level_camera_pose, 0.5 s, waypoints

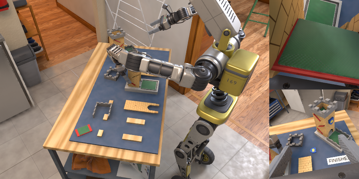R 102 702 1293, -85 51 14, 16 0 99, 95. L -28 913 1074, 47 88 -8, -17 0 -99, 95. Base. Camera 1001, 0 69 72, 100 0 0
R526676573415551514516500599095 L493728518547588492483500401095 B500500500

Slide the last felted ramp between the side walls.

L488723519551586501495504400095
